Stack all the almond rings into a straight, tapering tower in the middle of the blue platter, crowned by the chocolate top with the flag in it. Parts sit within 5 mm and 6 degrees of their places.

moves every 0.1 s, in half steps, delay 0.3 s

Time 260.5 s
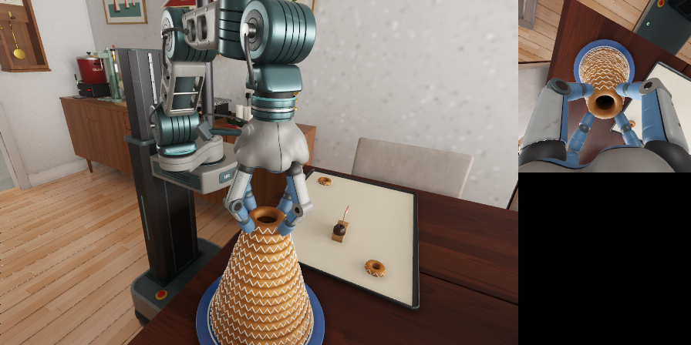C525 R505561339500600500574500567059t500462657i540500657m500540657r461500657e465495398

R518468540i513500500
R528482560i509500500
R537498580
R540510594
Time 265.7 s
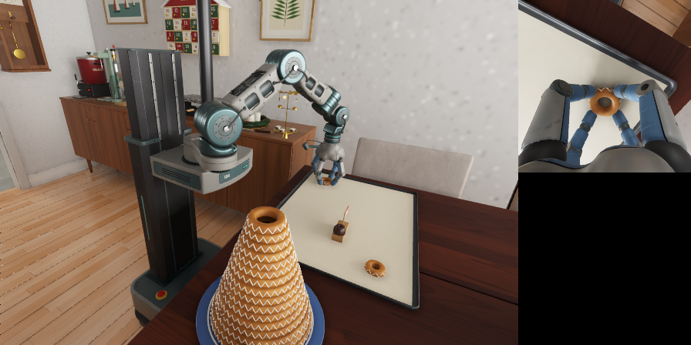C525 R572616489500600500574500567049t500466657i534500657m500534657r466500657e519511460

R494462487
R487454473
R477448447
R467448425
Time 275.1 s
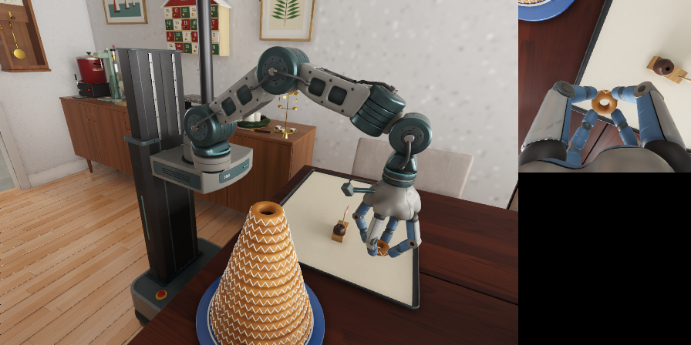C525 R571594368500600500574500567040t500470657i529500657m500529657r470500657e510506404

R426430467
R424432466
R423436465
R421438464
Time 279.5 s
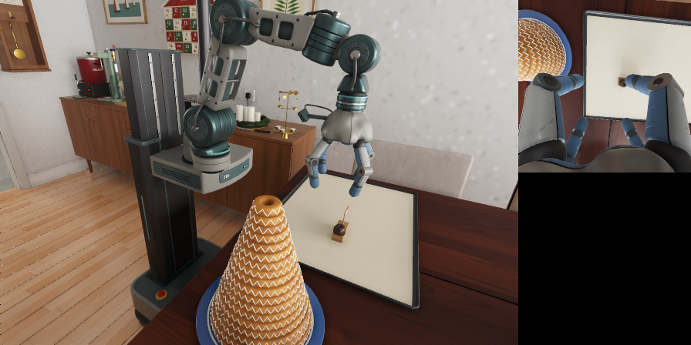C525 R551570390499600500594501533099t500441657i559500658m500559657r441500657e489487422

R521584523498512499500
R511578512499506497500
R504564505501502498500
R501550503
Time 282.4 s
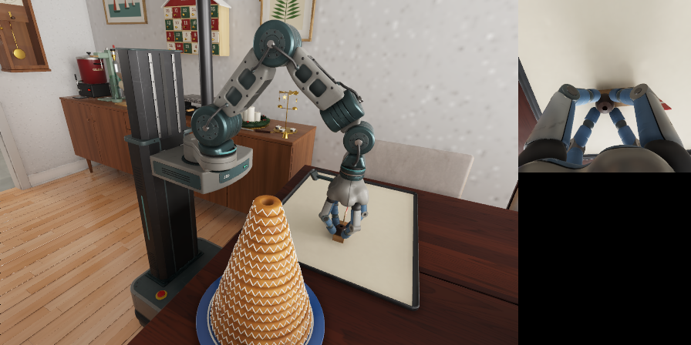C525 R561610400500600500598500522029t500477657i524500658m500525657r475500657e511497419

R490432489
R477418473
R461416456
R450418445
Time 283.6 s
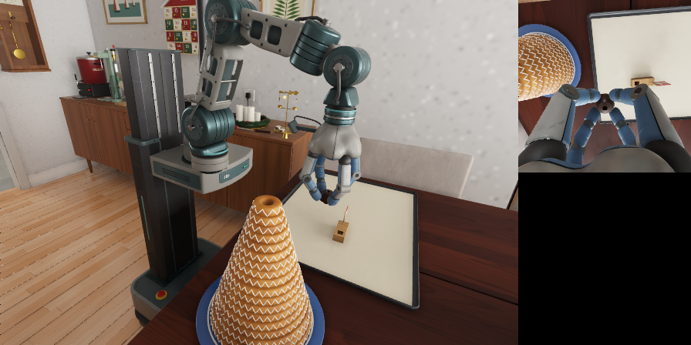C525 R537568374500600500598499522029t500477657i524500658m500526658r475500657e482486417

R437440432
R436442429
R438444430
R440452434
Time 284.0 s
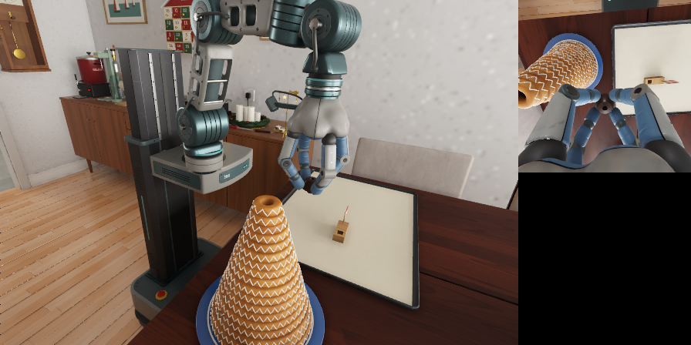C525 R524554359500600500598500522029t500477657i524500658m500526658r475500657e476487413

R444462439
R454478449
R466494460
R477516473
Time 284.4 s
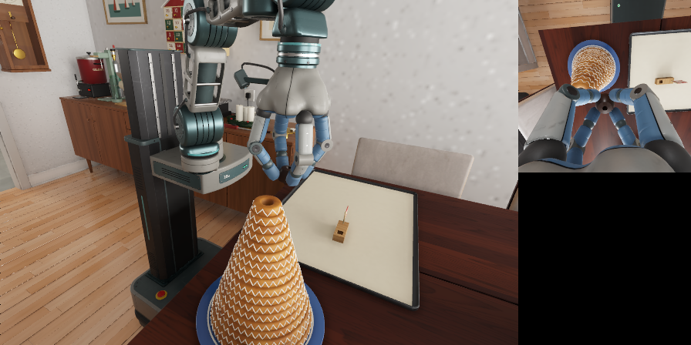C525 R510543345500600500598500522029t500477657i524500658m500526658r475500657e473489406

R488532485
R498532496
R500524500
R499516502
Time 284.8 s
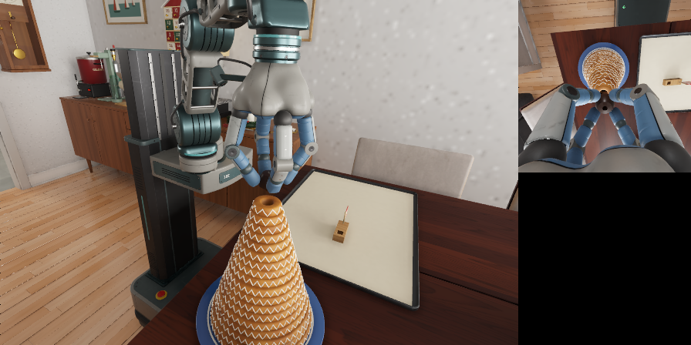C525 R505546339500600500598500522029t500477657i524500658m500526658r475500657e472490402

R500512500
R502510501
R500508500
R500504500
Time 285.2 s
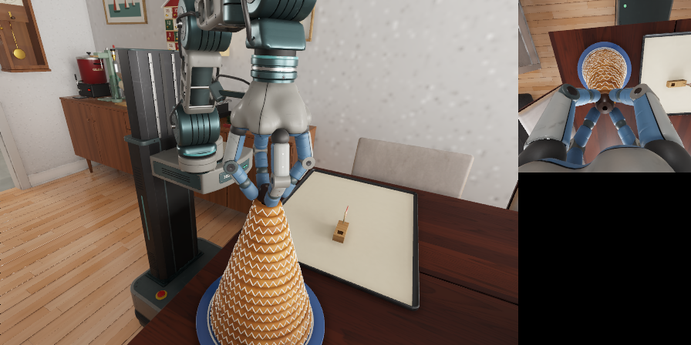C525 R505550339500600500598500522029t500477657i524500658m500526658r475500657e471490402

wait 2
R500500500t500501499i498500499m500498499r502500499
R500496500t500500501i501500500m500501500r499500500
R500488500t500498500i502500500m500502500r498500500
R502478501t500496500i504500500m500504500r496500500
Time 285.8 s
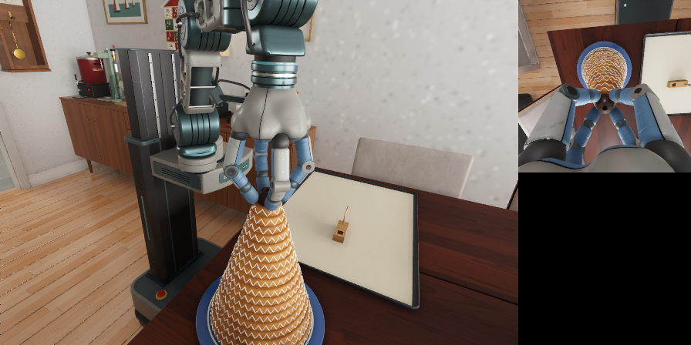C525 R505551339500600500598500522029t500477657i524500658m500526658r475500657e471490402

R506466509
R516458520500498500500t500497500m500501500r498500500
R535464539500492500500
R550476555500484500500t500499500
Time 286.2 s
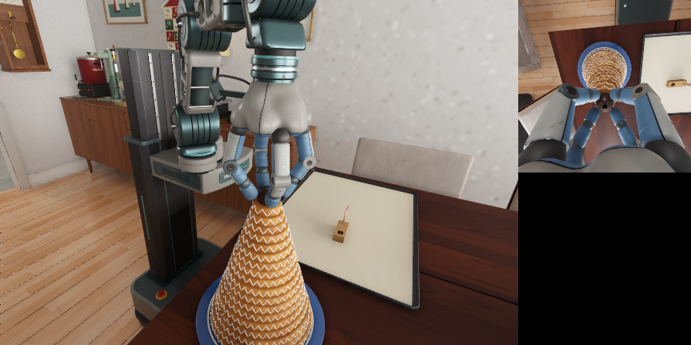C525 R505548339500600500598500522035t500474658i527500658m500529658r473500658e472490403

R560488566500474500500
R560496569500468500500
R560504569500464500500
R559510568500464500500
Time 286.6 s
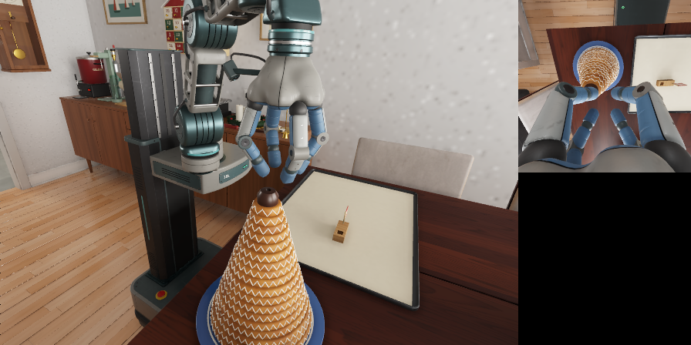C525 R513541348500600500595500530038t500472658i529500658m500529658r471500658e475488409

R559512568500464500500
R559516568502462501500e520494529
R559520568502462501500
R557522567500464500500
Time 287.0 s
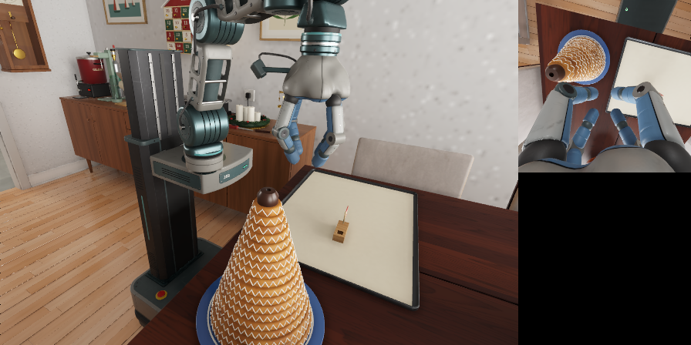C525 R526542363500600500584500554038t500472658i529500658m500529658r471500658e477486416

R555522566500464500500
R556524564500462500500
R558528565500462500500
R556532564500464500500
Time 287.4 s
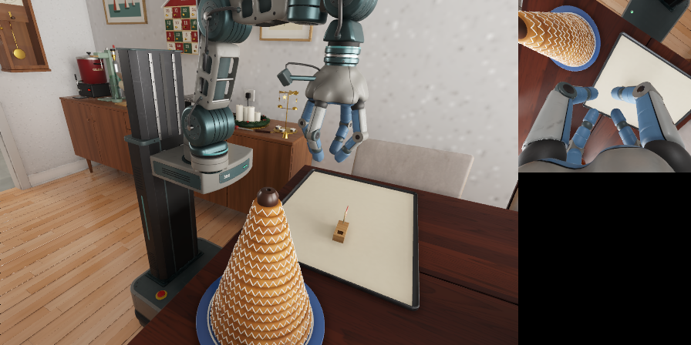C525 R539546377500600500566500575038t500472658i529500658m500529658r471500658e482485421

R555534563500464500500
R553538562500462500500
R552544559501462498500
R551550558501464498500
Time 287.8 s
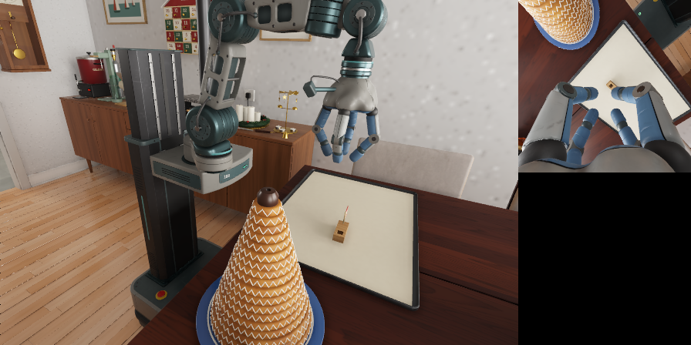C525 R551552391499600500543500590038t500472658i529500658m500529658r471500658e488485424

R547556553501464498500
R544562549500464500500
R537568542500464500500
R532576535499464497500
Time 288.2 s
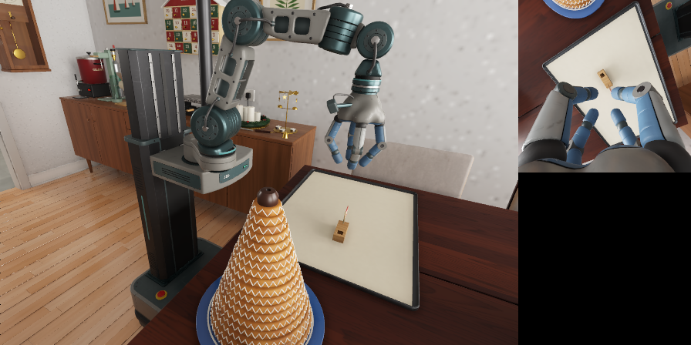C525 R562562404500600500516500599038t500472658i529500658m500529658r471500658e496487427

R522582526499468497500
R514582516500476500500
R508576510500484500500
R504566505501490498500
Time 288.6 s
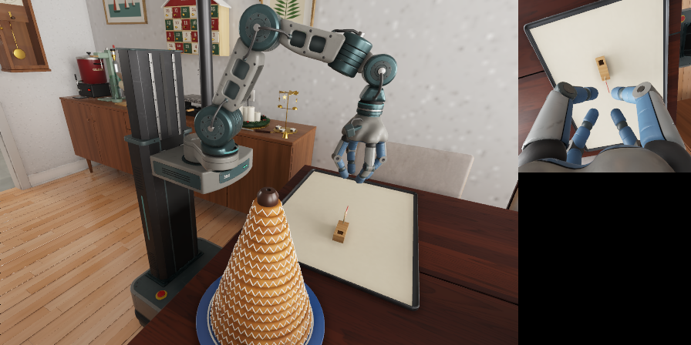C525 R570578413500600500489500599038t500472658i529500658m500529658r471500658e504490428

R500552500
R498540499
R500526500
R500516500
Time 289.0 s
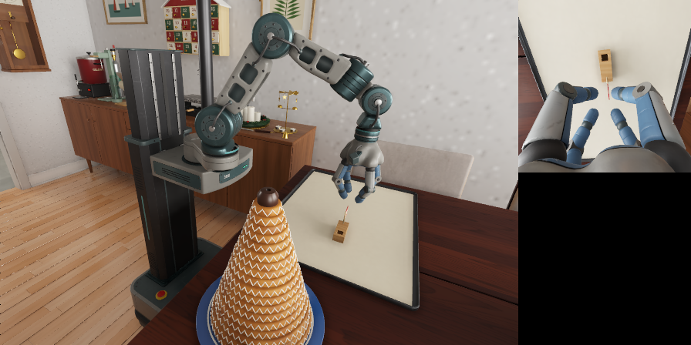C525 R572594415500600500478500598038t500472658i529500658m500529658r471500658e510494427

hold
hold
hold
R494512501500494500500t500505500i494500500m500494500r505500500
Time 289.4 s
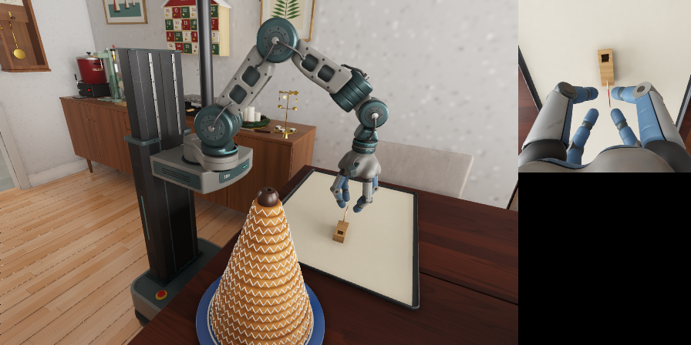C525 R571599415500600500478500598038t500472658i529500658m500529658r471500658e512495427

R491524504500490500500
R490530505500488500500t500505500i494500500m500494500r505500500
R492528505498488499500t500505500i494500500m500494500r505500500
R494522501t500505500i494500500m500494500r505500500
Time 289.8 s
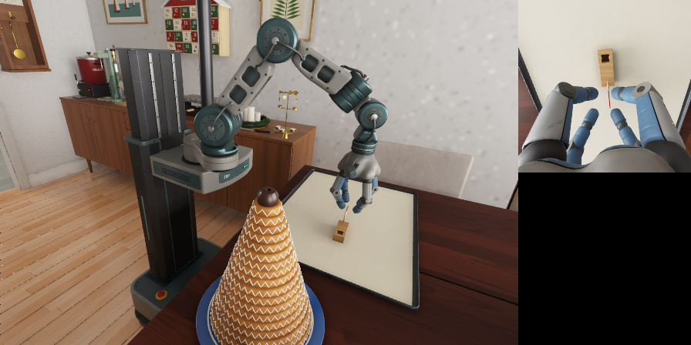C525 R571601415500600500476500597033t500474658i526500658m500526658r474500658e512496426

R497514501500498500500t500505500i494500500m500494500r505500500
Rt500506500i494500500m500494500r505500500
Rt500506500i494500500m500494500r505500500
Rt500506500i494500500m500494500r505500500
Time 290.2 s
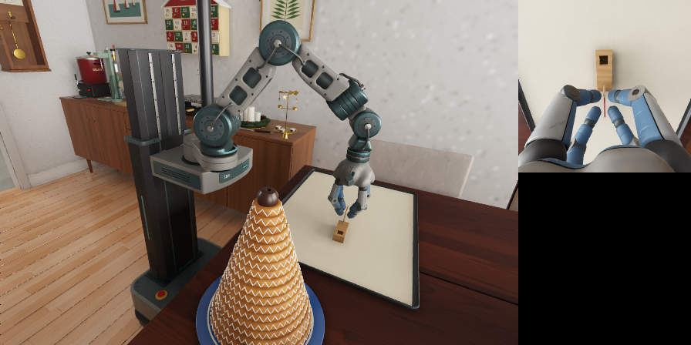C525 R569606415500600500470501595019t500480658i519500658m500519658r479500658e513497426

Rt500506500i494500500m500494500r505500500
Rt500501500i499500500m500494500r506500500
Rt500503499i496500498m500496498r503500499
R500500500t500506496i491500495m500492495r506500496
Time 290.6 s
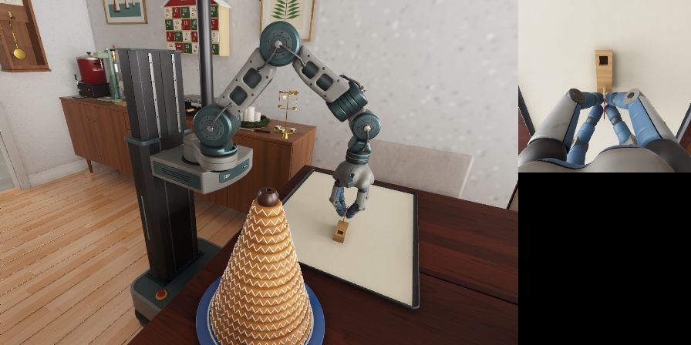C525 R569606415500600500470500595007t500487658i513500658m500513658r485500658e513497426

R498490499m500493495
R499478497t500505497
R499470497
R499470497i493500496
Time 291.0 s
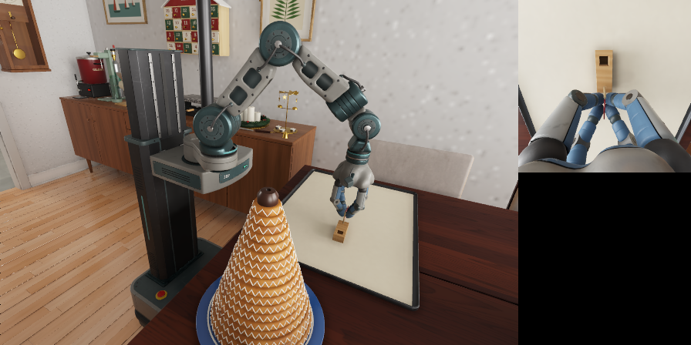C525 R569606415500600500470500595004t500488658i512500658m500511658r487500658e513497426

R499478497
R498486499
R500494500
R500498500
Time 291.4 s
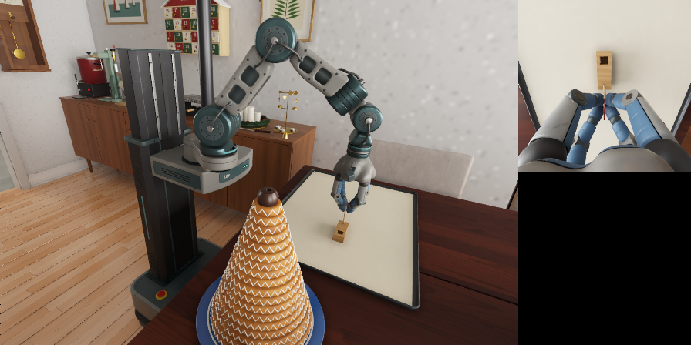C525 R569600415500600500470500595004t500488658i512500658m500511658r487500657e510495427

hold
hold
R500488500
R500472500500502500500
R498448499500506500500
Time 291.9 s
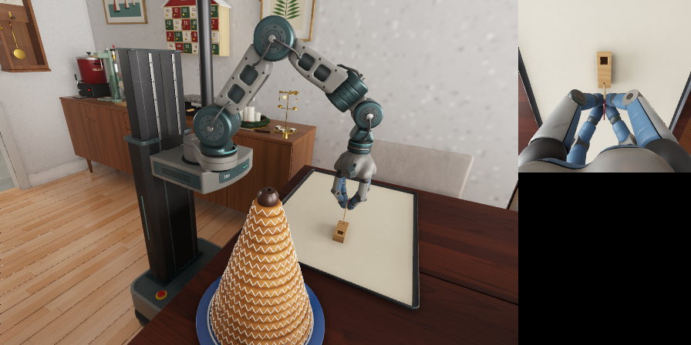C525 R569599415500600500470500595004t500488657i512500658m500511658r487500657e510494427

R498430496500514500500
R494414491500532500500
R488410485500548500500e462484500
R481414478502560501500
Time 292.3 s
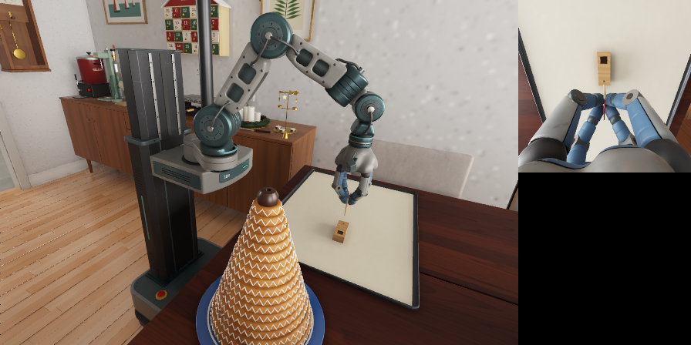C525 R569591415500600500473500596004t500488657i512500658m500511658r487500657e505491428

R474420470502566501500
R470428462501568503500
R466434457499570502500
R462440452500570500500
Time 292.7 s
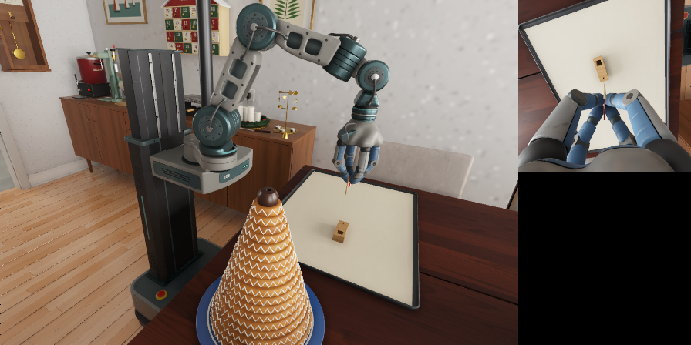C525 R566572411501600500510500600004t500488657i512500658m500511658r487500657e497488428

R458444450500568500500
R456448446502568501500
R454452445502570501500
R454456442499570502500
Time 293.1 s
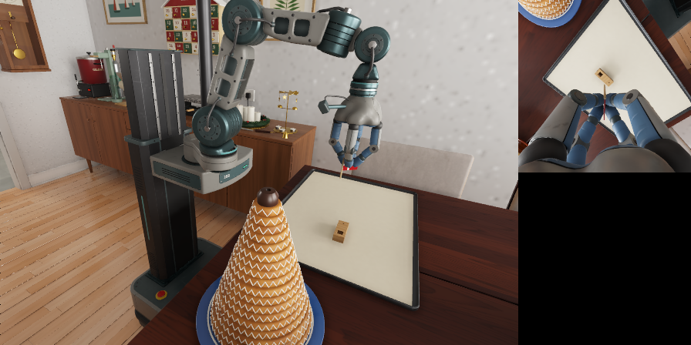C525 R558558401501600500558500582004t500488657i512500658m500511658r487500657e489485427

R452458441499568502500
R452462441500568500500
R450464440500568500500
R452468441502566501500m501493497r504500498
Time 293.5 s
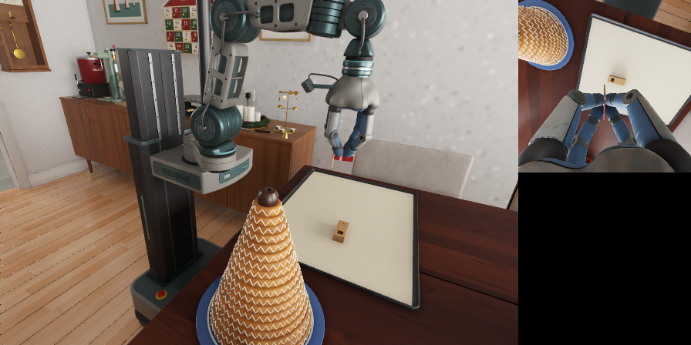C525 R548548389500600500591500542004t500488657i512500658m500511658r487500657e485484425

R454470442502564501500m501493496
R452474441500564500500m501493496
R449476439499566502500m501493496
R447474438499568502500m501493497
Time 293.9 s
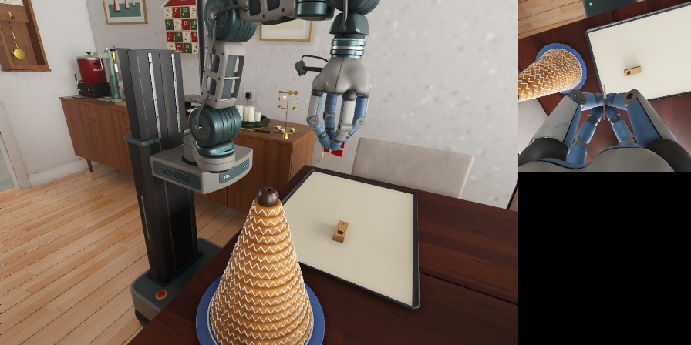C525 R538540377500600500600500494004t500488657i512500658m500511658r487500657e483485422

R446474435500568500500m501493497
R446476435500570500500m501493497
R447478433499568502500m501493496
R446480432499564502500m501493496
